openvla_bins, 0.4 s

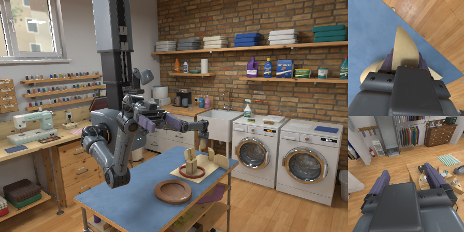R -28 30 751, 61 37 -70, -77 7 -63, 94. L 280 270 2263, -2 95 31, 98 8 -17, 52. Base. Camera 903, -3 -97 -23

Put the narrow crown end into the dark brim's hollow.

127 102 122 128 128 128 255 128 102 121 128 128 128 114 128 128 128
